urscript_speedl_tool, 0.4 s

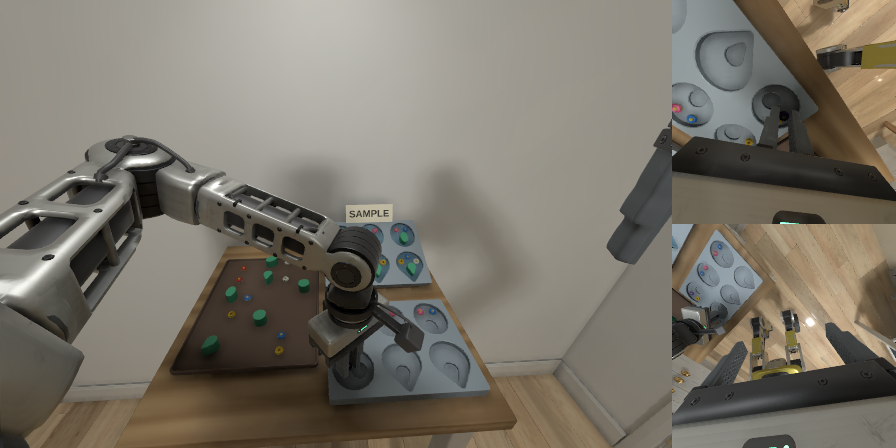R 258 96 120, 0 100 0, 90 0 -44, 110. L 20 390 243, 0 100 0, -77 0 -63, 14. Base. Camera 430, 0 49 87, 100 0 0

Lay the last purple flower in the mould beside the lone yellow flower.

speedl(in_tool([0.000, 0.000, 0.000, 0.00, 0.00, 0.00]), a=5) # right
rq_move(0) # right
speedl(in_tool([0.002, -0.001, 0.041, 0.00, 0.00, 0.00]), a=5) # left
rq_move(224) # left
set_base([0.000, 0.000, 0.000])
